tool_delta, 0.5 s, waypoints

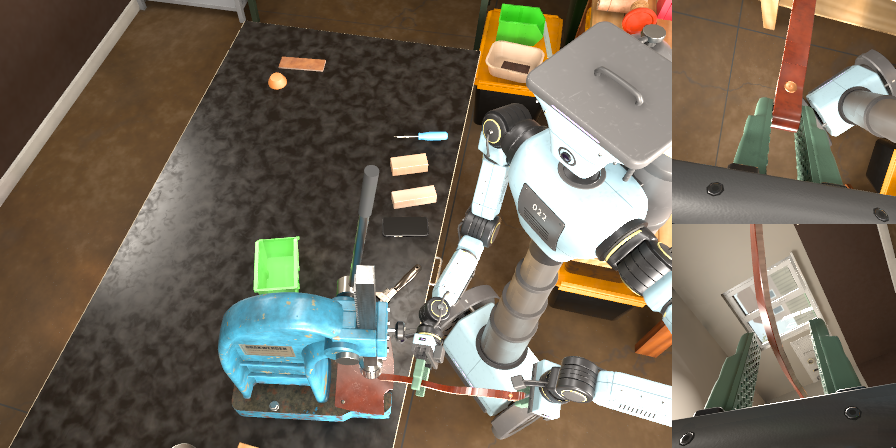R 99 1409 402, -28 1 -96, 25 97 -7, 40. L 325 1319 349, -30 95 9, 28 -1 96, 19. Camera 1537, -6 84 53, 100 8 0

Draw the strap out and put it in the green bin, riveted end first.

R500500500500500500460 L500500500500500500481
